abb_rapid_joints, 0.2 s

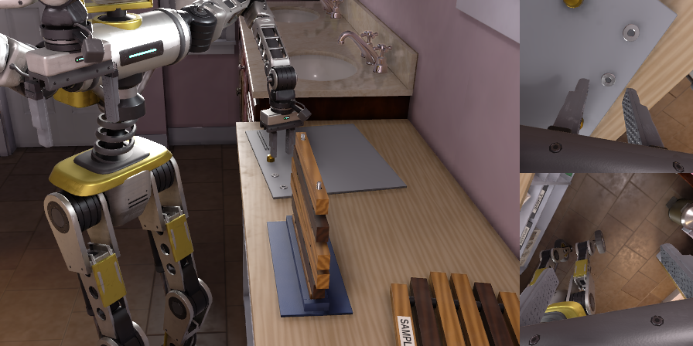R joints -7 123 29 111 -52 95 -147, 336 -322 437, 0 0 -100, 0 -100 0, 110. L joints 67 108 -108 134 -115 57 8, 187 399 92, 0 0 -100, -40 -91 0, 37. Torso joints 467. Base. Camera 1054 -799 778, -55 70 -46, 78 62 1
T_ROB_R: MoveAbsJ [-6.7,123.5,28.9,110.7,-51.6,94.8,-146.9], vmax, fine, tool0;
T_ROB_R: g_MoveTo 110.0;
T_ROB_L: MoveAbsJ [67.5,108.3,-108.5,134.3,-115.1,57.5,8.4], vmax, fine, tool0;
T_ROB_L: g_MoveTo 36.9;
Set_torso [466.5];
Set_base [0.0,0.0,0.0];

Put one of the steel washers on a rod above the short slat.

T_ROB_R: MoveAbsJ [-6.7,123.5,28.9,110.7,-51.7,94.8,-146.9], vmax, fine, tool0;
T_ROB_L: MoveAbsJ [65.3,107.7,-112.9,133.2,-120.2,52.4,12.1], vmax, fine, tool0;
Set_base [-0.1,0.0,0.0];
